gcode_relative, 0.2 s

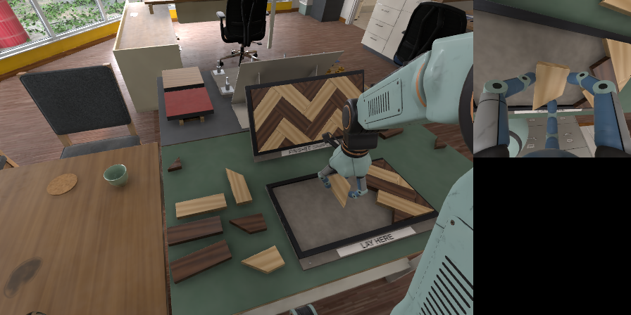R 343 -207 89, 1 -18 -98, -35 -92 16, 56, tips 0 -37 146, 30 18 147, -31 18 147. Base. Camera 56 188 601, 66 -19 -72, -27 -96 0

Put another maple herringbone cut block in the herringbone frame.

G91 G1 X-37.3 Y-38.8 Z0.7 A-1.7 B-0.2 C-17.6 S40.9
